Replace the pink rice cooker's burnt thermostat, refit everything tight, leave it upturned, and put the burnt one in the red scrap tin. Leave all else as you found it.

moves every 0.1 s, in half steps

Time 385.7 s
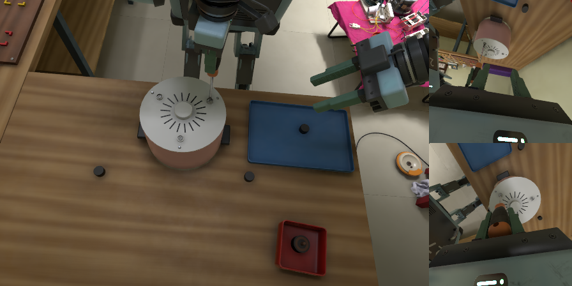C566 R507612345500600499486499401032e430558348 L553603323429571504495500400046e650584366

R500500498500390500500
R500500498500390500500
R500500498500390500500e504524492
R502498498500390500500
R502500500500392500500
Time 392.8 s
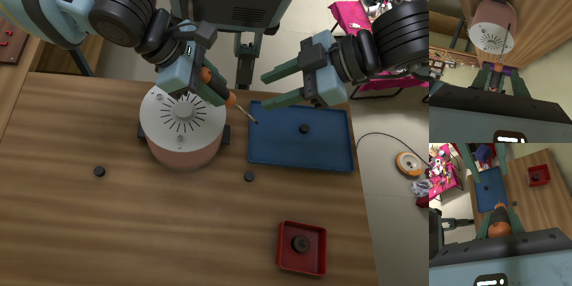C566 R511609324566575494491500400032e405577357 L527605324430571504494500400046e636583350

R502500500 L446520505
L458528503
L464532502
L470532500
R500500500500498500500 L476524501500500500466
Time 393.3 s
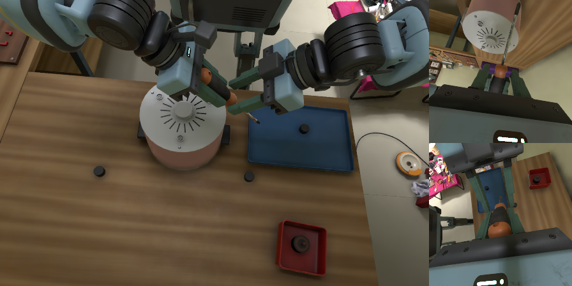C566 R511609324567574495493499400032e405577357 L515613325430571504495500400046e628585344

L488514501
hold
hold
hold
hold
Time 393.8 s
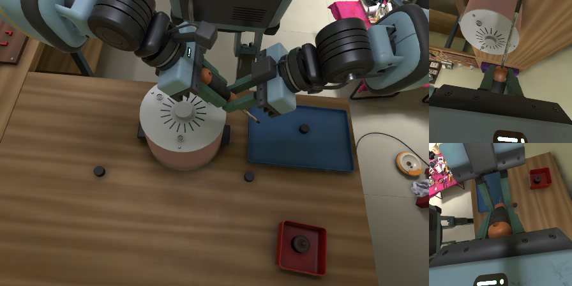C566 R512609324567574496494499400032e405577356 L514614325430571504495500400026e626586343

R498500500500500500525
hold
R500500500
hold
R494494500
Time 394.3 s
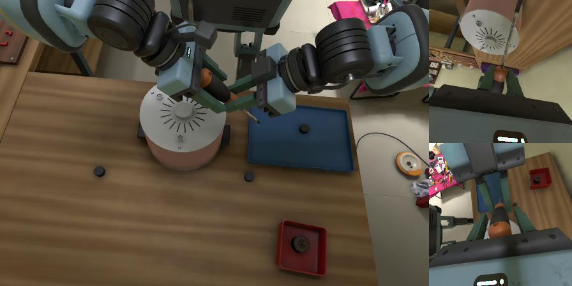C566 R511609324567574496494499400057e405577357 L514614325430571504495500400026e626586343

R484484501
R468464502
R450444503
R438440502498496502489 L502502500502496500500
R436450498492488506500 L508506500506490498500
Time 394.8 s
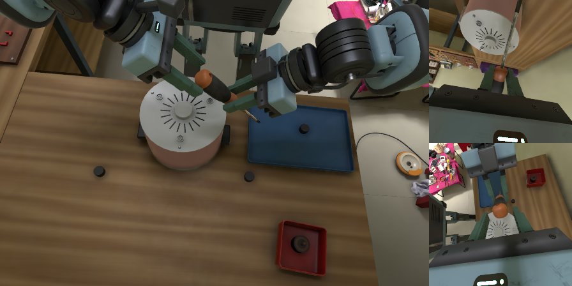C566 R499596325566575496496498400046e399575362 L514615325430571503497501400026e627586343

R433470492483472515500e483488519 L518514501516480493500
R425490483471456524500e491486513 L528524500523470491500
R418502477464446528500 L534530500529462488500e519486513
R416506475464440530500 L538532500533458486500
R414504473468436532500 L538530502533456484500
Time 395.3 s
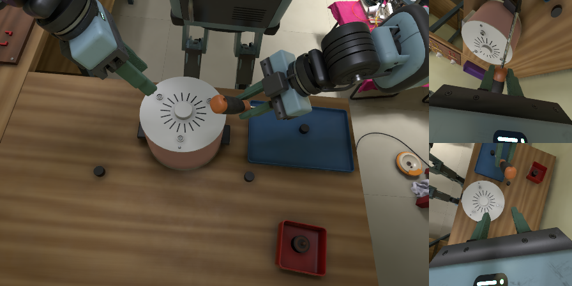C566 R477594319547588499544475414046e396572366 L523622325438578500531525408026e631583346

R414504473472436532500 L540534502533456484500
R414502473474434530500 L540532500533454486500
R414504475476432530500 L540532502533456486500
R414504475482432531500e502492500 L540532502531456486500
R414504473486432531500e504484500 L538532502529454486500e515492511
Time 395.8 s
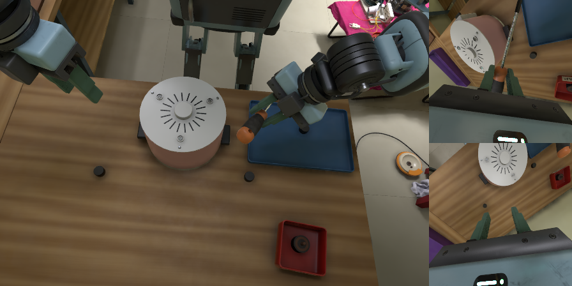C566 R453595312520598501592481464046e396571366 L534631325449586501569542441026e635583349

R420508473488434529500e500478506 L538532502527452486500
R426516476492440527500e497482510 L540530500523450487500
R441538482495452520500 L540534502521450487500
R459560486497468514500 L540532502521448487500
R477584491496482508500 L540534502521448487500
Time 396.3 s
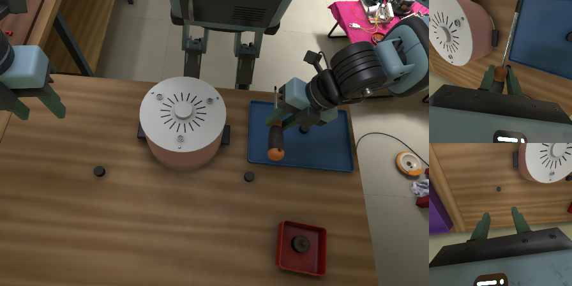C566 R437606307501600500600499509046e395571368 L545640326461592499592539490026e638582353

R492596496498492504500 L540530500521448487500
R498604500 L540530502521448485500
R500606500 L540532502521448485500
R500606500e490536507 L538532502519448487500
R502606500e494542504 L538530502515448487500e508500508
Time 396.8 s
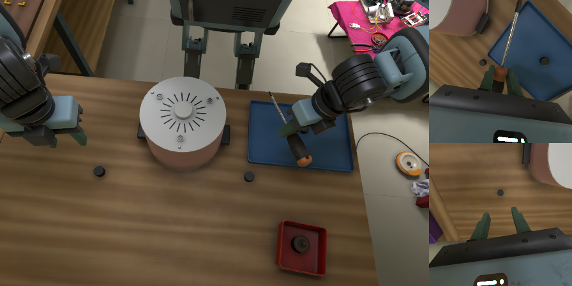C566 R436635307500600500599500511046e391582369 L556649326474597501587523543026e641584355

R502606500 L540530502511446487500e506498508
R500602500 L540528500507446488500e509500509
R498604500 L540532502507446488500e506506508
R500600500 L540530500507444488500
R502582500 L540532500507444486500
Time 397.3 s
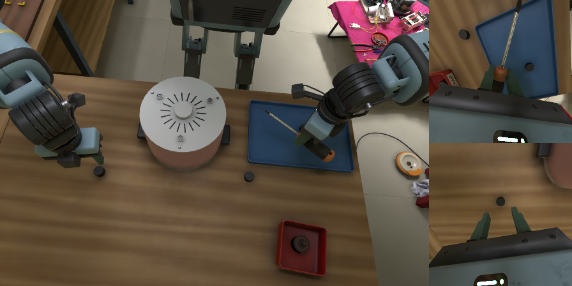C566 R436663307500600500599500511046e392594369 L567658326487599498555509583026e643584357

R500558500 L540532500505444486500
R500530500 L540530502505446488500
R500512500 L540530504507446488500
L532538504505456490500e498510498
L520556503504472494500e494516494
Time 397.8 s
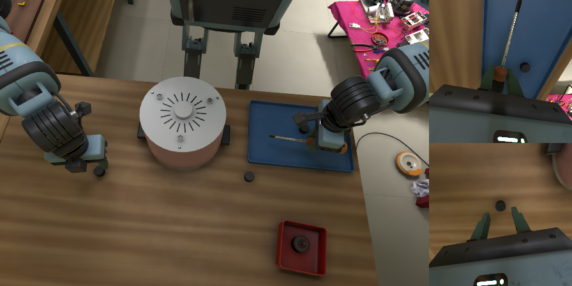C566 R437669307500600500599500511046e393598368 L577668327499600500513500599026e644588358

L510560499502484496500
L504552500
L502542500
L500526500
R500498500 L498516500
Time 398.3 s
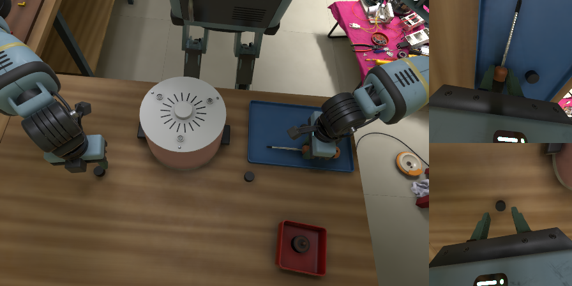C566 R436669307500600500599500511046e393598369 L578680327501600501508499600026e642593356

hold
hold
hold
L500500500500500500520
hold
hold
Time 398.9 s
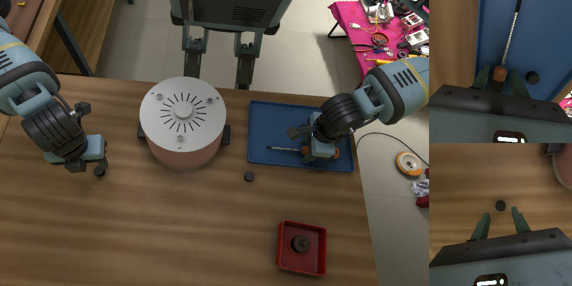C566 R436669307500600500599500511046e393598369 L578680327501600501508499600046e642594356

hold
R500506500 L500492500
R500518500 L500476500
R500532502500502500500 L498458500
R502542500 L498444498500504500500e506470504
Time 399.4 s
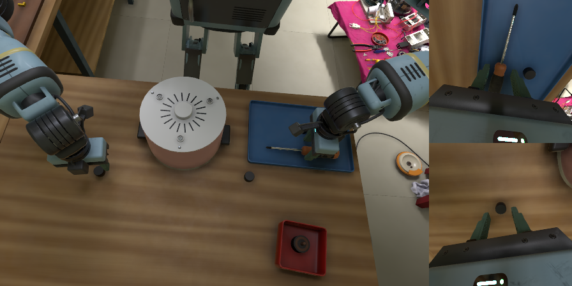C566 R436674307500600500599500510046e393599368 L578673327500600500508499600046e643592357

R502544500 L490450495500516500500
R500536500 L477472489500534500500
R498522500 L463490482500552500500
R500510500 L450496475500568500500
L446500473500576500500e449494457
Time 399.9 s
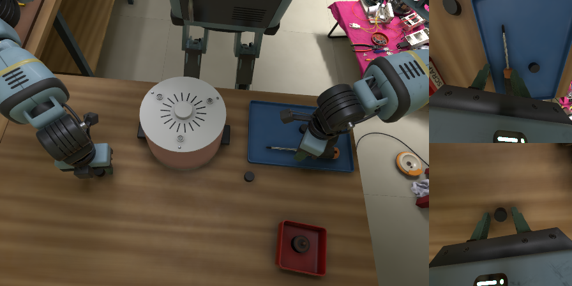C566 R437680307500600500599500510046e395603368 L569668322500600500552500586046e637588351

L444500473500578500500e445492457
L444500473500580500500e448496461
L444500475500578500500e448500465
L444500473500578500500e448500469
L444500473500580500500e446500471
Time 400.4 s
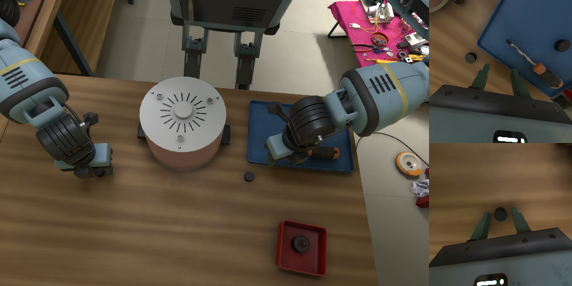C566 R437680307500600500599500510046e395603368 L553668315500600500596500527046e623587341

L446500475500580500500e446502473
L446500473500580500500e446504475
L448500473500576500500e449504479
L453500477500568500500e451504483
L463502482500552500500e463504488
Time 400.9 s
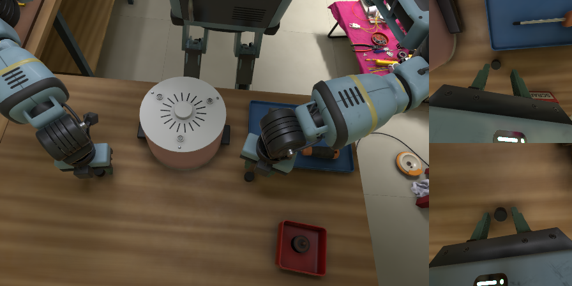C566 R437680307500600500599500510046e395603368 L539668308501600501591500458046e608588335

L477508491500532500500
R500500500500500500460 L492508496500514500500
R500498500498500500460
R500500500500500500460 L500502500
R500500500500500500468
